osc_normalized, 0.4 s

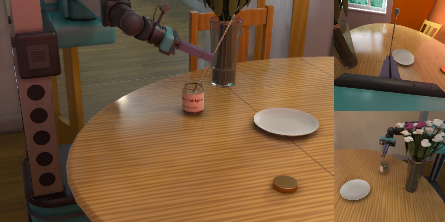R 351 -595 192, 87 -24 -42, -26 -97 0, 3. Camera -240 -1959 686, 28 86 -42, 95 -31 -1

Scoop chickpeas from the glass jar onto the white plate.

[-0.154, 0.040, -0.083, -0.107, -0.396, -0.002, 1.00]
